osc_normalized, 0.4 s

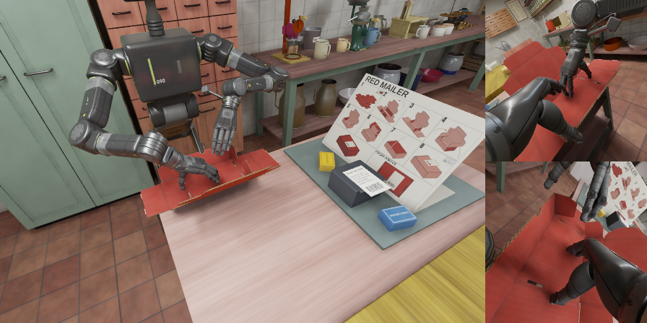R 530 -56 835, 2 3 -100, 9 100 3, 96, tips 16 -11 122, 21 105 125, 4 106 125, -12 107 122, -28 103 103. L 449 54 910, 5 -32 -95, -85 48 -21, 96, tips 15 12 123, 21 -106 124, 4 -107 125, -13 -107 121, -28 -105 102. Base. Camera 1175 -182 1430, -71 33 -62, 45 89 -4

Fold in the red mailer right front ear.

[0.000, 0.000, 0.000, 0.000, 0.000, 0.000, -0.81, 0.005, 0.001, 0.006, 0.000, 0.000, 0.000, 0.000, 0.000, 0.000, 0.000, 0.000, 0.000, 0.000, 0.000, 0.000, 0.109, 0.001, -0.115, 0.000, 0.000, 0.000, -0.99, 0.000, 0.000, 0.000, 0.000, 0.000, 0.000, 0.000, 0.000, 0.000, 0.000, 0.000, 0.000, 0.000, 0.000, 0.000, 0.000, 0.000, 0.000]
